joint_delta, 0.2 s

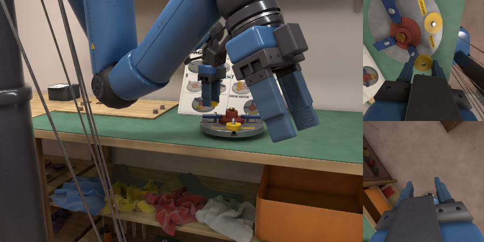R joints 72 -4 136 0 -104 0, 196 -574 226, 14 -44 -89, -95 -31 0, 57. L joints -23 15 95 0 -110 -41, 489 46 115, 0 1 -100, -89 -45 0, 47. Torso joints 801. Base. Camera -117 -852 337, 46 85 -26, 88 -48 -1

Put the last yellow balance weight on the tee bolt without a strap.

R501500500501500500500 L455563409505532472490 B500500500
